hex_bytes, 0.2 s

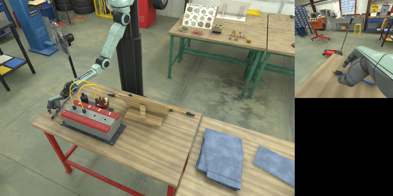R -772 1151 1100, -16 79 -59, -96 1 27, 19, tips 20 30 149, 20 83 150, 8 52 89, -13 48 80. Base. Camera 1186, -1 67 74, 100 2 0

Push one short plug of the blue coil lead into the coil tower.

80E8098D97EB80A810D66800800800800800800800800800800800800800800800
